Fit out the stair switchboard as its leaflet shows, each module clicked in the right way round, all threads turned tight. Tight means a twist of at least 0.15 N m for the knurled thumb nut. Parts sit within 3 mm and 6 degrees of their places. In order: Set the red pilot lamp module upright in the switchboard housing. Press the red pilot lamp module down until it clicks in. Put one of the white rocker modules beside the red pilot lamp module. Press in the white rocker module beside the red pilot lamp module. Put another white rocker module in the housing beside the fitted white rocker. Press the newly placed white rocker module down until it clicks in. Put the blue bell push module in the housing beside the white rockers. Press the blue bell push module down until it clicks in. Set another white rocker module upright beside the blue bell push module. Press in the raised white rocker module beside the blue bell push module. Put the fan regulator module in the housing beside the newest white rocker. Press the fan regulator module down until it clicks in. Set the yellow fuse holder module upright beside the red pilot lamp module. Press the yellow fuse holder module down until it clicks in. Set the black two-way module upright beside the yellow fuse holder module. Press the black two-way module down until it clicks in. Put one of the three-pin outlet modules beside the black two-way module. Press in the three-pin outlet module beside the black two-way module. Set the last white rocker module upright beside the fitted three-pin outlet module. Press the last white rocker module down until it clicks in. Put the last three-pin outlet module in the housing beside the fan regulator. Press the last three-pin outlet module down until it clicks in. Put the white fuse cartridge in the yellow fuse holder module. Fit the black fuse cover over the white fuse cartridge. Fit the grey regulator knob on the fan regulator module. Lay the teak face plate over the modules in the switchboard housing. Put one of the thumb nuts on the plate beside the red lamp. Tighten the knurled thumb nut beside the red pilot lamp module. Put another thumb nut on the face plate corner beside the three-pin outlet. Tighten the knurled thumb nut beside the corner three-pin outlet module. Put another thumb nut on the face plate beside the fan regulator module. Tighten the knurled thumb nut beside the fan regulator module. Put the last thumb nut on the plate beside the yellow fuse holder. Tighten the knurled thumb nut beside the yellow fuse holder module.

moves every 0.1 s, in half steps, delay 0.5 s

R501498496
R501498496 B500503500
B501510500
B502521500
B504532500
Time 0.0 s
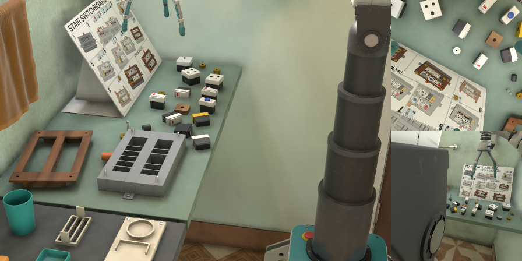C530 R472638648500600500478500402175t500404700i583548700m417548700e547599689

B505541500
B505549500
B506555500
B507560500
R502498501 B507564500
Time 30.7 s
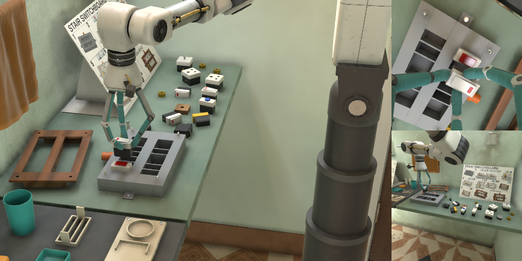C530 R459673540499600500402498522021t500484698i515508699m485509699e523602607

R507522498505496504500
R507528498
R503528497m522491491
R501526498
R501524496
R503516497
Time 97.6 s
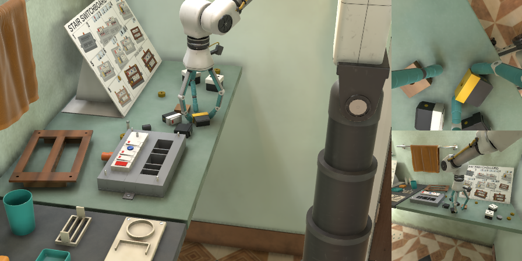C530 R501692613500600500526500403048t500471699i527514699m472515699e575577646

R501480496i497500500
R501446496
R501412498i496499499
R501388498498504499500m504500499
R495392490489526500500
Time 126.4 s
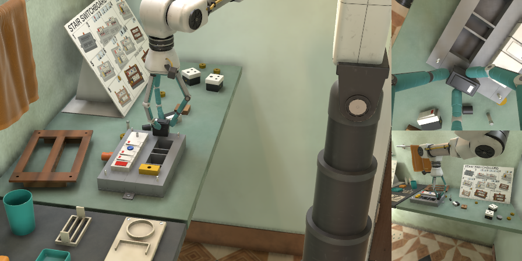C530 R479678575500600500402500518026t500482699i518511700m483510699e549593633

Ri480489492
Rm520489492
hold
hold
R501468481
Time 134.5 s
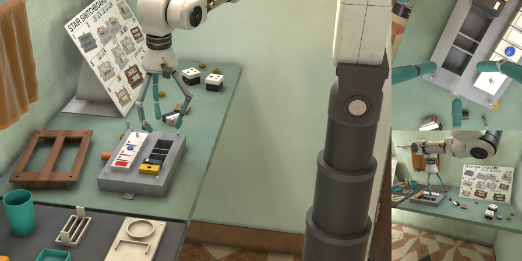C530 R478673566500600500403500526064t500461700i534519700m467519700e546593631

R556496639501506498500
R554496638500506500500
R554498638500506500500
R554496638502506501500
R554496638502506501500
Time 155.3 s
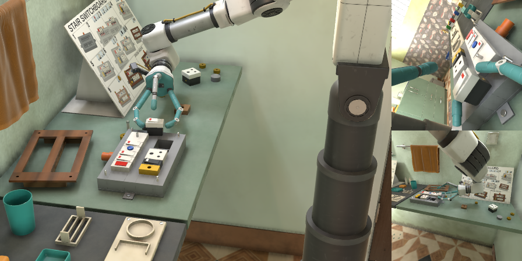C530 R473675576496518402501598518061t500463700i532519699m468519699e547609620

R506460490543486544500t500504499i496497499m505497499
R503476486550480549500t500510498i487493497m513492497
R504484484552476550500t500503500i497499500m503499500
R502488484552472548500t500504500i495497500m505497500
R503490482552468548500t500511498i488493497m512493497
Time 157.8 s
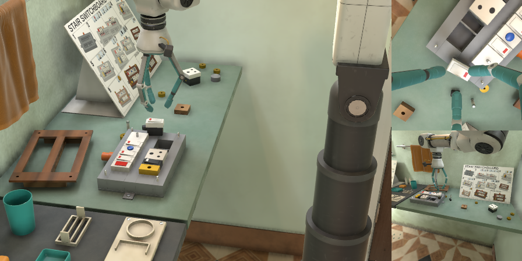C530 R475665576500600500400500505038t500475700i522513699m478513700e546590633

R503500497
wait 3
R501514498
R501530496
R501542496498500499500
R501542496
R501544496
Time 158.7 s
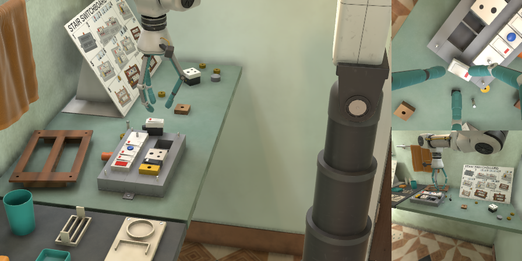C530 R475665576500600501400500504038t500475700i522513699m478513700e546590633

R503542497
R501528496499498502500
hold
hold
Rt500503500i498499500m502499500
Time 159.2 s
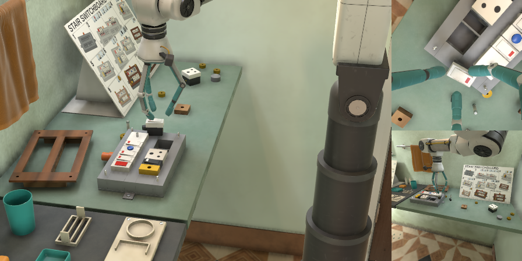C530 R475671576500600500400500504038t500475700i522513699m478513700e547593632

R501498498t500505500i493496500m504497500
Rt500505500i496498500m504497500
Rt500505500i496497500m504497500
Rt500505500i496498500m504498500
Rt500503499i496498499m504498499
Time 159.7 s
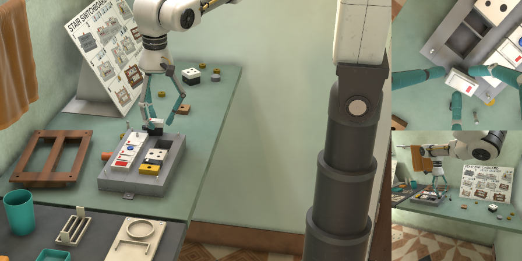C530 R475677576500600500400500504038t500475700i522513699m478513700e547595631

Rt500508497i489494496m511494496
Rt500513495i481489492m519489492
Rt500515495i480488492m521488492
Rm520489492
Ri480490492
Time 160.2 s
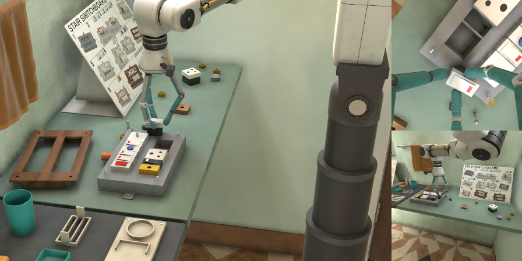C530 R475678576500600500400500504025t500482700i517509700m483509700e547595631

hold
Rm520490492
hold
hold
R504470484500504500500
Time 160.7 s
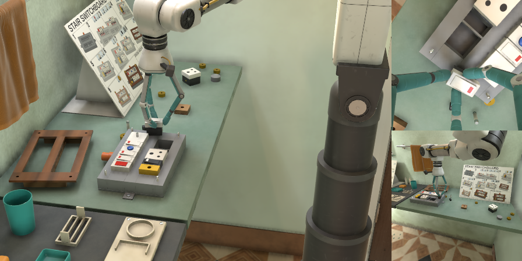C530 R475678576500600500400500504020t500484698i515508699m485508699e547595631

R509444465500508500500
R516444425501516503500
R524466393501524503500e467524468
R525496390501524503500e469536458
R519514411501520503500e478536462
R514518446
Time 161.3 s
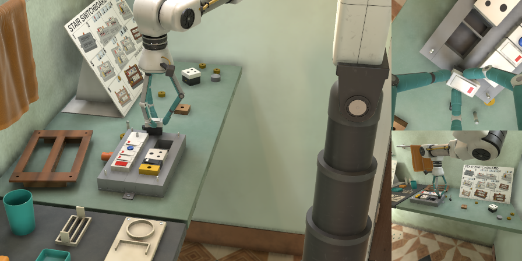C530 R475677575500600499400500504020t500485698i515508699m485508699e547595631

R507510475499506502500
hold
hold
hold
R503512497502498501500
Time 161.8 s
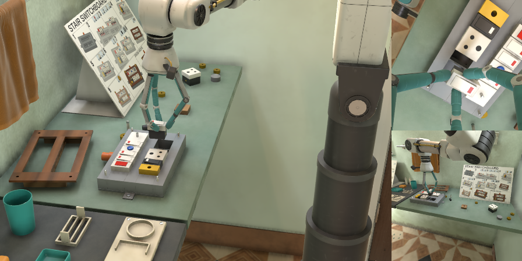C530 R479671557498600500402498518020t500485698i515508699m485508699e541600624

R505524498502496501500
R505532498502496501500
R503530499t500512496i479490492m521491492
R503528497
R501524496501500503500
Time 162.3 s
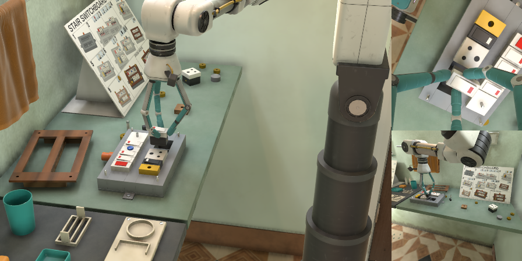C530 R479673554497600500402498521020t500485698i515508699m485508699e541601623

R501516498
hold
hold
hold
Rt500506498i489495496m511495496
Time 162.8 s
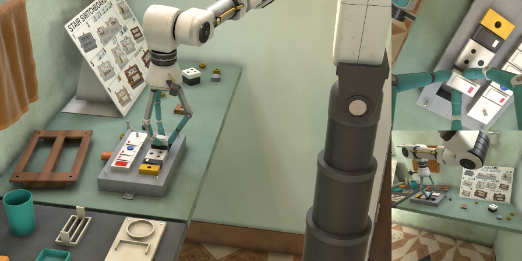C530 R480679554497600501402497519020t500485698i515508699m485509699e542604622

Rt500501500i500500501m500500501
Rt500499500i501501500m499501500
Rt500499500i501501500m499501500
Rt500498500i501501500m499501500
Rt500498500i502502500m498502500
Rt500496500i503502500m497502500
Rt500497500
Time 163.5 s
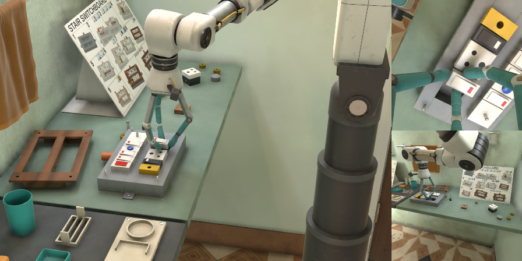C530 R480681554496600501402496519023t500483698i516509699m484509699e543604622

Rt500497500i502501500
Rt500498501i501501500m499501500
Rt500498501
hold
R501494498499500497500
R501482498498500493500
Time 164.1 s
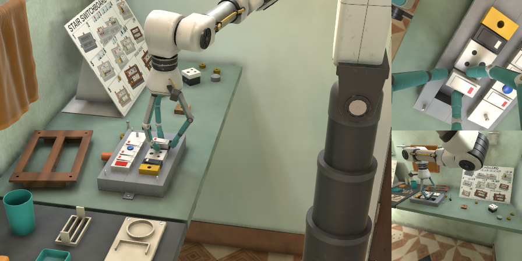C530 R480681554496600501402496519031t500479699i519511699m481511699e543604622

R501472498497500492500
R501468498
R491474501
R475484503501500498500
R461492507
R454496508
R461502507
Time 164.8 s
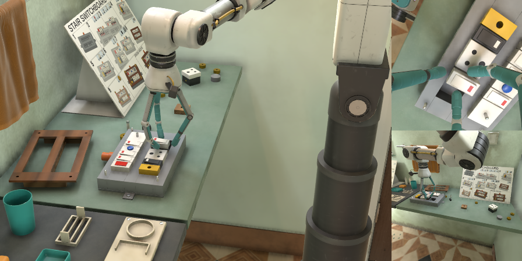C530 R480679554499600500402499519035t500476700i521512699m479512699e542604622

R477514504
R493524502
R500528500t500499500
R503530499e506504502
R503532499
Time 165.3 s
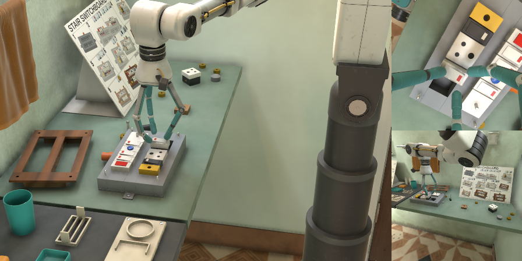C530 R474676555501600500402501519035t500476700i521512699m479512699e538602621

R503532499
Rt500499502
R503518499
hold
hold
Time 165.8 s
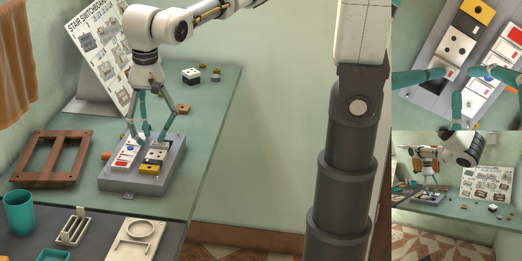C530 R471679556501600500402501519035t500476698i521512699m479512699e537602619

R503498499
R503480503t500500502
R507462522500496504500t500499502
R512450547501490503500t500498500i502502500m498501500
R523460586501484503500t500492499i507504500m493504500
